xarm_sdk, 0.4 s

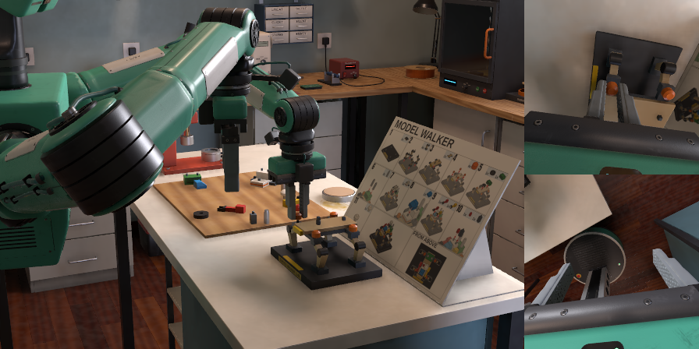R 397 -299 1110, 0 0 -100, -14 -99 0, 110. L 596 47 910, 1 -1 -100, 98 18 1, 16. Base. Camera 215 -1369 1425, 20 94 -28, 98 -21 -1
right.set_servo_cartesian([397.5, -299.1, 1110.3, -179.8, 0.0, -8.1])
right.set_gripper_position(850)
left.set_servo_cartesian([596.2, 46.9, 910.3, 179.4, 0.6, 100.3])
left.set_gripper_position(123)
base.move(0.0, 0.0, 0.0)

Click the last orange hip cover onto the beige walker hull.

right.set_servo_cartesian([397.6, -299.0, 1110.4, -179.8, 0.0, -8.1])
left.set_servo_cartesian([597.1, 46.7, 900.4, 178.6, 0.5, 100.3])
left.set_gripper_position(0)
